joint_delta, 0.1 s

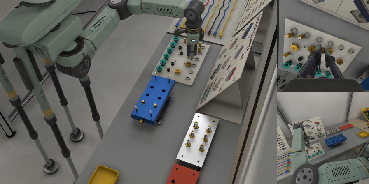R joints -94 99 81 91 81 99 154, 591 397 899, 0 0 -100, 45 -89 0, 9. Torso joints 604. Base. Camera 1073 -720 2029, -39 53 -75, 85 52 -8

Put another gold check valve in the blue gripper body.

R503525473521469521467491 B500500500
